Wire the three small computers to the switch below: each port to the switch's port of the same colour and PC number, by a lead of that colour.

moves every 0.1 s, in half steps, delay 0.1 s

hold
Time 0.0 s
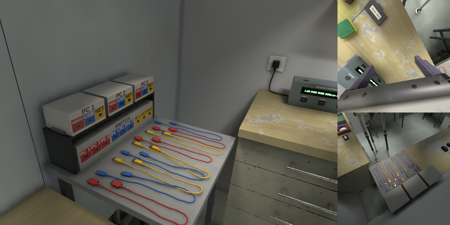C525 R674550440500600500422500437110e722512366

Re503512506
Re508534515
Re510548523
Re506540521
hold
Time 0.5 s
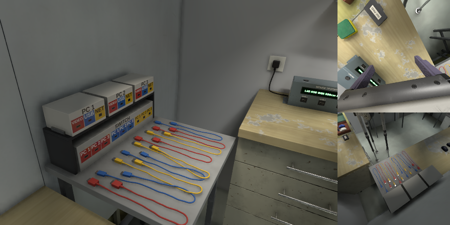C525 R674550440500600500422500437110e723518369

hold
hold
B503502502
B512506507
B524513515
B537521523
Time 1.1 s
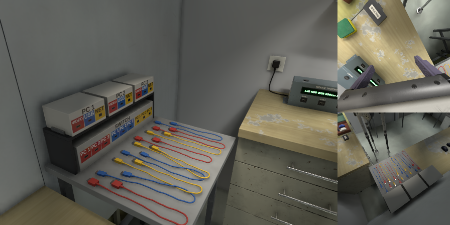C525 R672550440500600500423500437110e721520371

B547527529
B553531533
B555532534
B554531534
B550529531
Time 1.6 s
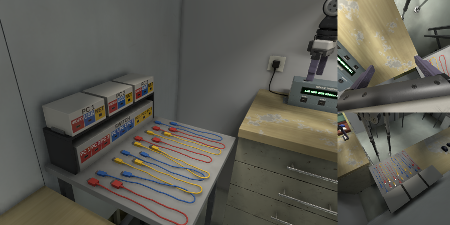C525 R631550448500600500430500429110e688520384

B543525527
B532519521
B520511513
hold
hold
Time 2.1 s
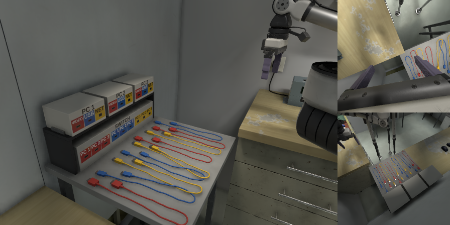C525 R595550452501600500436501423110e658520393

hold
hold
hold
hold
hold
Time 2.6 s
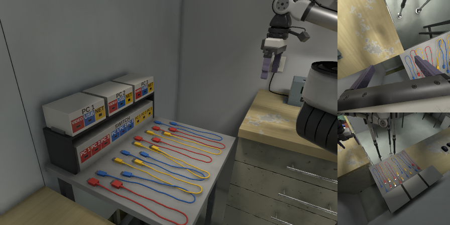C525 R596550452501600500436500423110e659520392

R488506501502500502460e496484496
R471514505504498504460e494476495
R447526508505496507460e489488513
R422538512507494511500e484512533
R406548514509494513460e481524542
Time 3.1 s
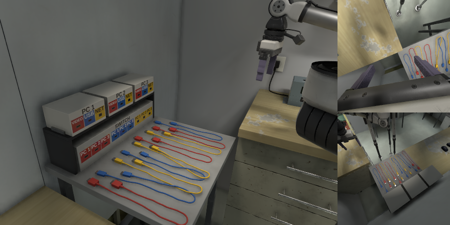C525 R590553452498600502437500422100e657517393

R398550517510494515460e477528548
R396550515510494515461e472530551
R394550515510494515500e470546557
R394550515510494515500
R396550517510492517500
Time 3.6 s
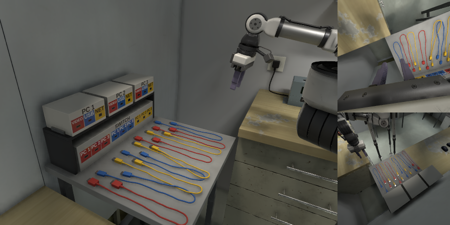C525 R568564455487599509441499419035e651525406

R396550517510492515500
R396550515510494515500e454538549
R396550515510494515500e453530545
R396550515512494515500
R396550517512494515500
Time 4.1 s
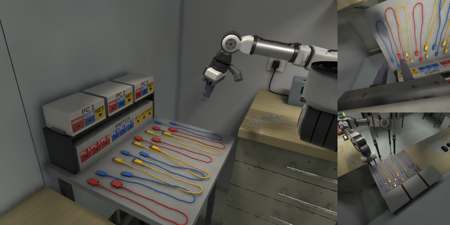C525 R538578459472594516447499415032e639535419

R396550517510494515500
R400554517510492517500e444544536
R406560518510494515500
R419566519509496511500
R435570521
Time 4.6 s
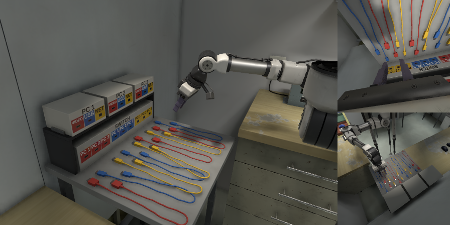C525 R514590463459589522452499412032e624546429

R460556518
R479538512e479514508
R493518507
R498506504
hold
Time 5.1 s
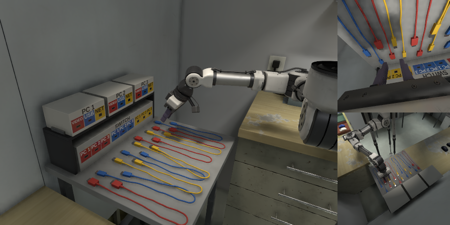C525 R501604466456587524453500412032e616553432

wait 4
R502500500
hold
hold
hold
R495508506
R487520513
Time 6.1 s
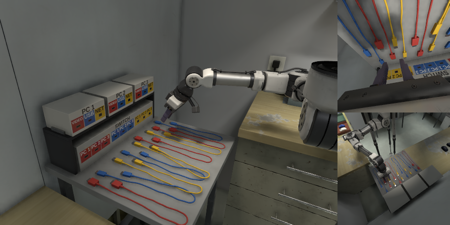C525 R502604467456586524453500412032e616553432

R476540521
R469554527
R469558525
R472552517500500498500e467522507
R481540510e475512505
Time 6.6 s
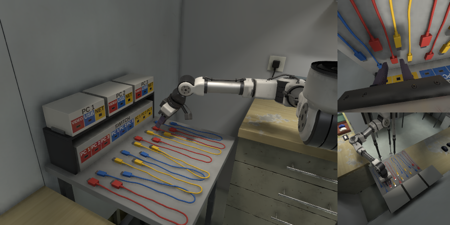C525 R495616472456587524453500412032e609559434

R487526507
R494514503
hold
hold
R500502502500500500468
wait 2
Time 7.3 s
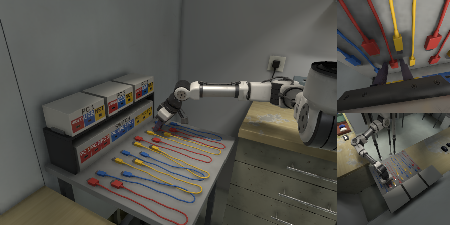C525 R493620473456587524453500412032e605561435

hold
hold
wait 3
R500488500
R500470500
R500440500
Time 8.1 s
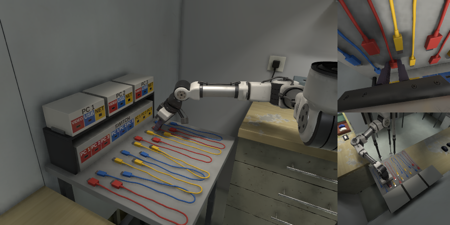C525 R493619473456587524453500412020e605561435

R498418496e506454505
R492418483
R482436464
R467464436
R457482415e473488507
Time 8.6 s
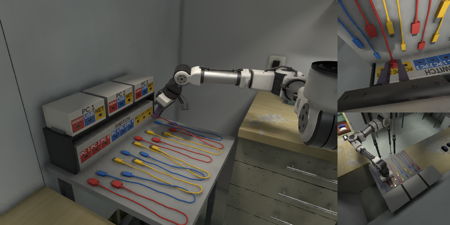C525 R492604471456587524453501412020e605552436

R450496400e465490508
R449500398e455490509
R447502396e449496509
R447500396e439500507
R447498396e433496507
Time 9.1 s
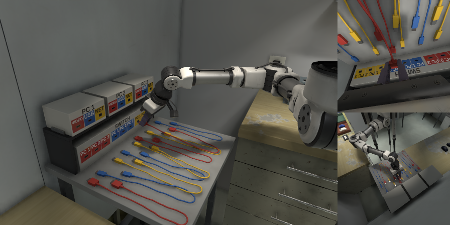C525 R479600445457587524453501412020e595550438

R447502398e423498504
R451506410e426504500
R454514427e432510497
R461536455e450518497
R465552484
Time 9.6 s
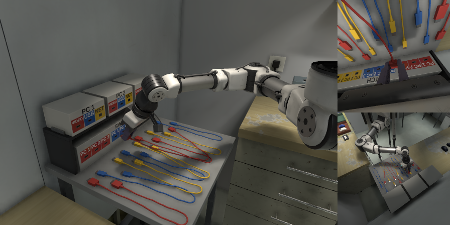C525 R467602421457587524453501412020e577550438

R476552501
R483536504
R491518505
hold
hold
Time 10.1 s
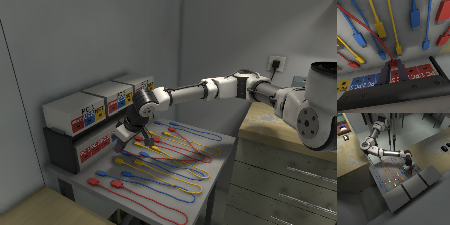C525 R461612420456587524453500412020e571556437

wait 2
R491496507500502500500
R480494514
R472494515
R472494513e478490498
R479496512
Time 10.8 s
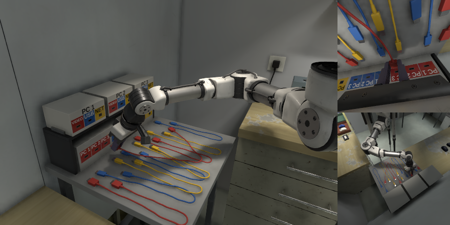C525 R457611422457587524452500412020e568555437

R483498510500500500500
R487500509
R487502507
R487504507500500502500
R485504510502500502500
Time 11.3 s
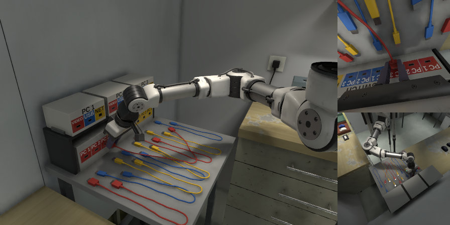C525 R453610424457587524452500412020e565554436

R483506512502500502500
R478506514
R483506512502502504500
hold
hold
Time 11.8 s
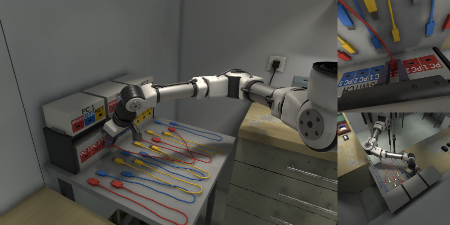C525 R451610425457587524452500412020e563555436

hold
R489506509502500502500
R495504506
R500502504500500500500
R502502500
R502502500
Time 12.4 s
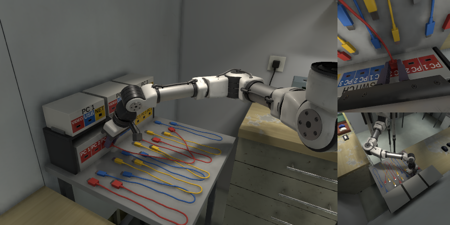C525 R451610425457587524452500412020e564555436

hold
hold
R498502504
R495502506500502498512
R493502505
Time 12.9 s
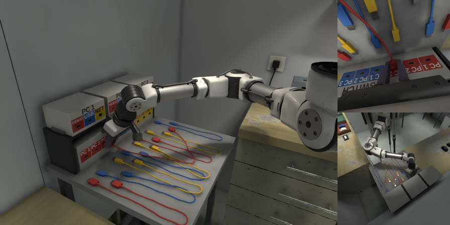C525 R451610425457587523452500412020e564555436

hold
R495502506
hold
hold
R502498498
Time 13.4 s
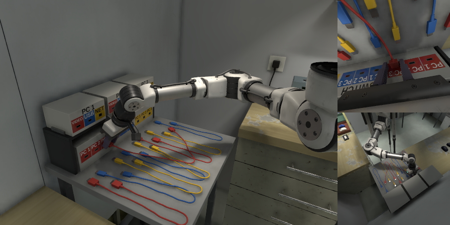C525 R450611426457587524452500412032e563555436

R509490495e508488503
R517480492e517482506
R532464485e525480507
R546456483e537480508
R554460500e555480510
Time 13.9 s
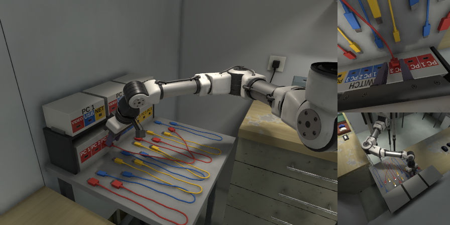C525 R455605423457587524452500412032e566552437

R560476523e567488509
R567488550e580494507
R576494564500498500500e592498502
R581494571e599496499
R579496571500500502500e595500492
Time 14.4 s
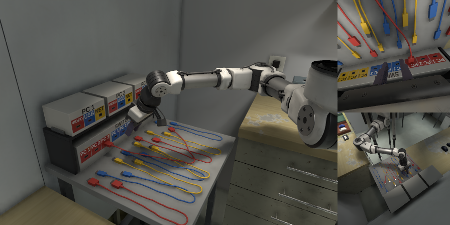C525 R470600431457587524452500412032e584550439

R566500559e576504490
R547500547e551496491
R525514529e529508495
R506516519e504506498
R497512508e500504500
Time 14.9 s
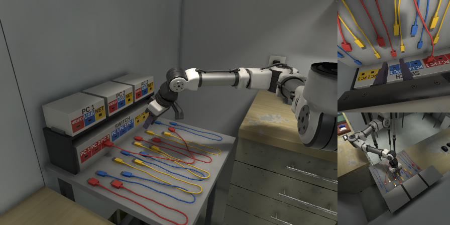C525 R485601446456587524452500412032e601550437

Re500504500
hold
hold
hold
R500500500
hold
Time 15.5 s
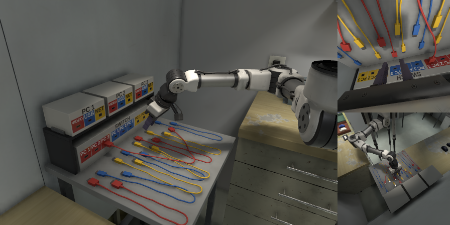C525 R485602446456587524452500412032e601551437

hold
R494510503
R485524506
R473546511500498500500
R466558516
R466562516e466528502
R472554515502500500500
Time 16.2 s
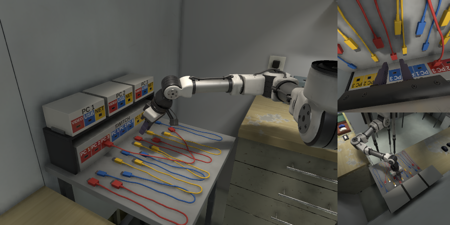C525 R480610449456587523453500412032e596556437

R481540512
R487526509
R494514503
hold
R500500500
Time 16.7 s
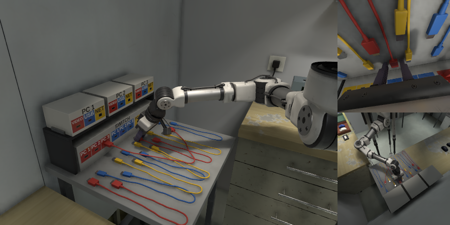C525 R475620451456587524453500412032e591560437

R500500500500500500468
hold
R500500500
hold
hold
hold
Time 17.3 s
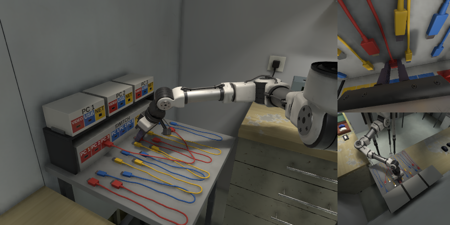C525 R475620451456587524453500412020e591560437

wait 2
R502486498
R506470497
R511444493
R513424489e516456504
R508422479e506450505
R498434464
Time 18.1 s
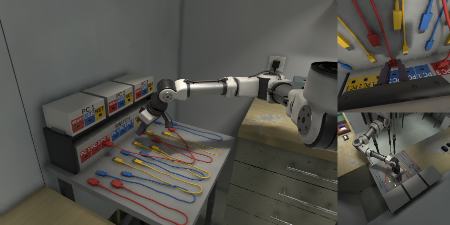C525 R477610450456586524453500412020e593555438

R480460440
R464480420
R454494406e435494503
R450500402e429490502
R451502398
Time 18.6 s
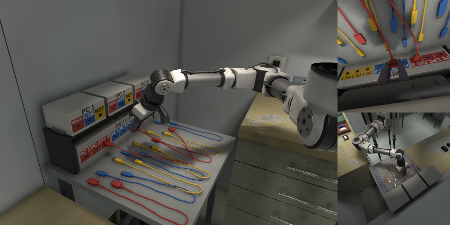C525 R472600436456587524453500412020e586550439

R452502400498502500500
R455506417
R459518435e433508489
R464538464e449516488
R467550488e465522490
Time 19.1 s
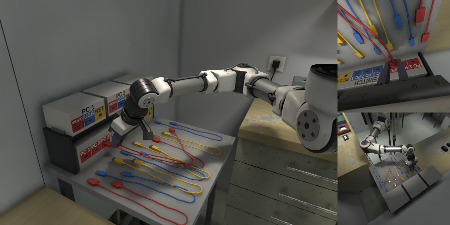C525 R460602411457587524452500412020e567550437

R477552504
R485536506
R492518503
hold
hold
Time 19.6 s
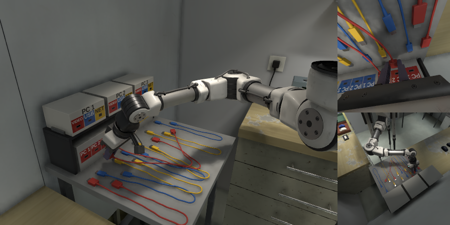C525 R454612410456587524452500412020e561555435

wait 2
R493494505500500498500
R483490508500498498500
R476490514
R474494515
R479498512
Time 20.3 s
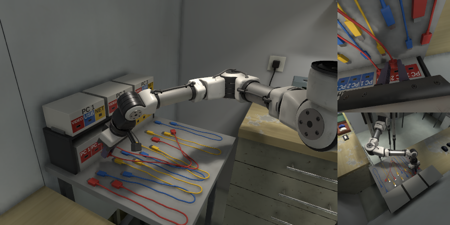C525 R451610411457587523453500412020e559555435

R483500508
R487500509
R487500507
R487502507502500502500e488496497
R485504508e488498497
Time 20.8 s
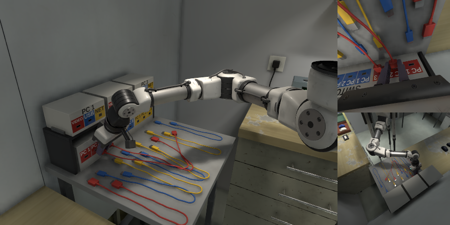C525 R447610414457587523453500412020e556555434

R483504512e490500497
R478506514502500504500e490500497
R483506512e492502497
hold
R485506510
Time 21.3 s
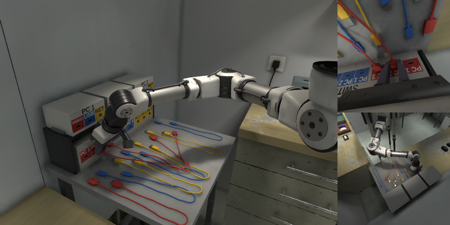C525 R445610415456587524452500412020e555554433

hold
R491504507502500502500
R496502504500500500500
R500500502
R504500500
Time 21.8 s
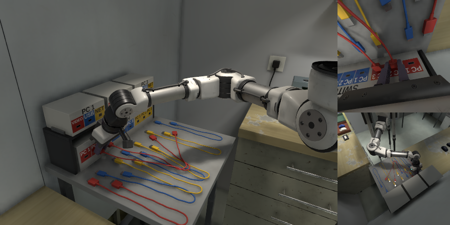C525 R445610415457587524452501412020e555554433

R504500500500500500500
hold
hold
R498500502
R496500504500500498512
R493500505
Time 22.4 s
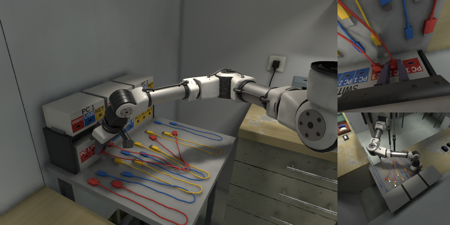C525 R445610415457587524452500412020e555554434

hold
hold
R502500498
R511490493
R519480490
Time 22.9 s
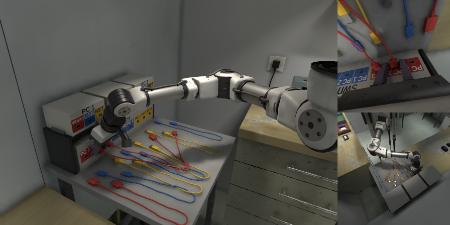C525 R444610415457587524452501412032e554554433

R534464486
R550454485500500500493e537472512
R564462503e559476516
R574478526e575488516
R583492549e599494517
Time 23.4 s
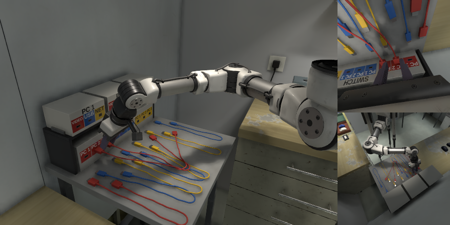C525 R455602413457587524453501412032e562549436

R590494560500500502500e608494510
R594496564e618496505
R590496562
R577500555
R558502544
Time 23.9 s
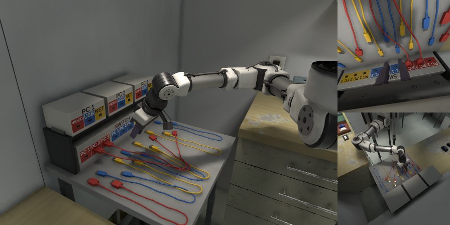C525 R475600426456587524453500412025e590549438

R531510530
R510516517
R499514508
hold
hold
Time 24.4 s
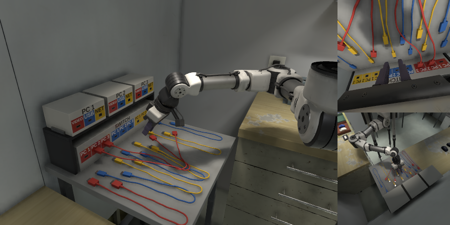C525 R485602435456587524453500412025e599551437

hold
R494510503
R487524509500502500500e484506502
R474546513e474516503
R468558517500502500500
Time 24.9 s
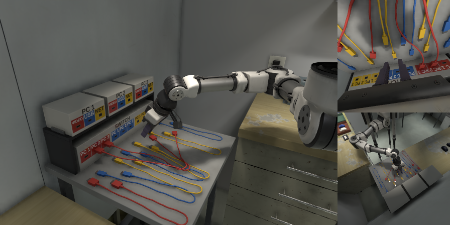C525 R483605436457587524452500412025e598552437

R468562517
R472554515
R481540512
R487528509
R493514505
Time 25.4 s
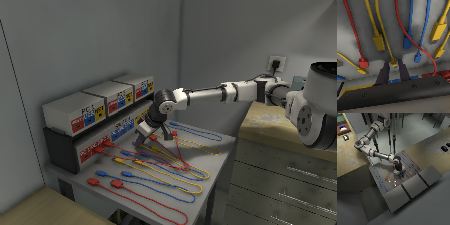C525 R476619440457587524451500413025e591559437

hold
hold
R500500500500500500475
hold
hold
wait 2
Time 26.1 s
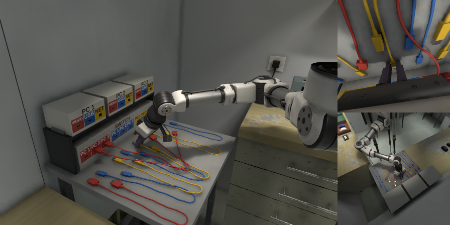C525 R475620440457587524451500413013e590560437

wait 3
R500486500
R500468500e504480502
R500438500e504464504
R504420504e508454505
R510422517e514458503
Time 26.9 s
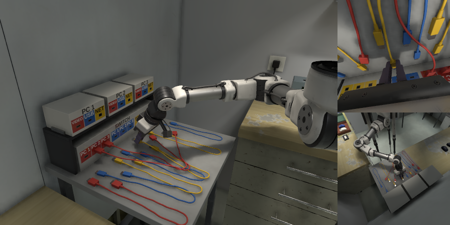C525 R475614440457587525451500413013e590557438

R522438535e524462501
R538464560e541478496
R549484582e555494492
R558496595e555500490
R560502597e549504489
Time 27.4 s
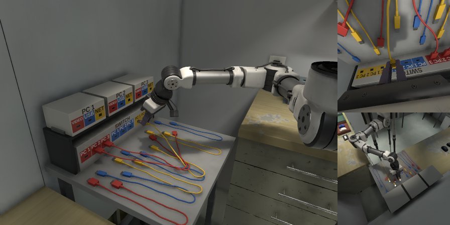C525 R482600452457587524452500413013e598549437

R551508588500498500500e539510490
R538516575e525512493
R514536554e502518498
R494552538
R484550520
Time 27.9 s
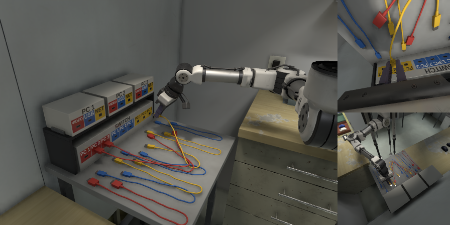C525 R493602471456587524452500412013e606552436

R487536511
R492518503
R496506502
hold
hold
